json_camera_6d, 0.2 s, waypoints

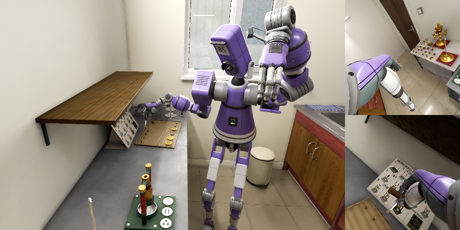R -203 13 1547, -41 88 23, -87 -31 -37, 12, tips 15 32 124, 24 59 125, 6 58 126, -10 42 56. L 268 -71 605, -1 92 38, 39 -35 85, 96, tips 15 12 123, 21 -106 124, 4 -106 125, -13 -107 122. Base. Camera 783, 0 -93 -38
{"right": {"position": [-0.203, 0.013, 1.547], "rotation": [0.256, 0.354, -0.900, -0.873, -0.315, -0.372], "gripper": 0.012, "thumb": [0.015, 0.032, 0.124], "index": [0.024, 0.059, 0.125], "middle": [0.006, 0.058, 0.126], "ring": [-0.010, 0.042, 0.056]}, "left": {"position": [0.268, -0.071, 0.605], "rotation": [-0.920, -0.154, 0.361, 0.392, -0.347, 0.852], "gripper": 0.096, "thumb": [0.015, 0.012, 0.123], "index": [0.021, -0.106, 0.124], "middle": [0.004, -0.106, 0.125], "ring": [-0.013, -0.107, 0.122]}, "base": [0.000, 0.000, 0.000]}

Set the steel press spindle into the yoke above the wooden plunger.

{"right": {"position": [-0.207, 0.027, 1.497], "rotation": [0.331, 0.343, -0.879, -0.850, -0.297, -0.436], "gripper": 0.000, "thumb": [0.017, 0.053, 0.117], "index": [0.022, 0.049, 0.122], "middle": [0.005, 0.047, 0.120], "ring": [-0.010, 0.042, 0.056]}, "left": {"position": [0.268, -0.070, 0.605], "rotation": [-0.920, -0.155, 0.361, 0.392, -0.347, 0.852], "gripper": 0.096, "thumb": [0.015, 0.012, 0.123], "index": [0.021, -0.106, 0.124], "middle": [0.004, -0.106, 0.125], "ring": [-0.013, -0.107, 0.122]}, "base": [0.000, 0.000, 0.000]}
